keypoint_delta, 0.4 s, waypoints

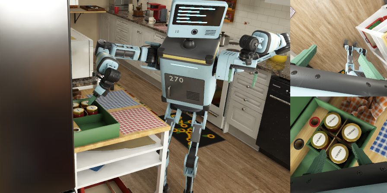R -259 728 1631, -55 82 14, 25 0 97, 67. L 532 523 1512, 0 100 0, -93 0 37, 110. Base. Camera 848, 2 39 92, 100 -6 0

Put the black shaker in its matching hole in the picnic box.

R506459533510504504506505490 L500500500 B500500500
